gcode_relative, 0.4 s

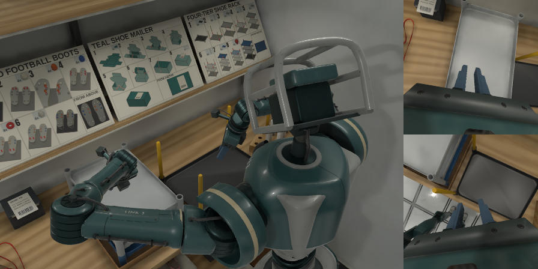R 409 -136 277, 31 20 -93, 60 -80 3, 34. L 543 230 260, 54 -4 -84, -7 -100 0, 18. Base. Camera -310 601 1127, 60 -53 -60, -67 -74 -1

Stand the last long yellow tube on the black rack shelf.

T1 G91 G1 X27.4 Y-96.1 Z1.0 A1.3 B-2.6 C-12.0 S33.9
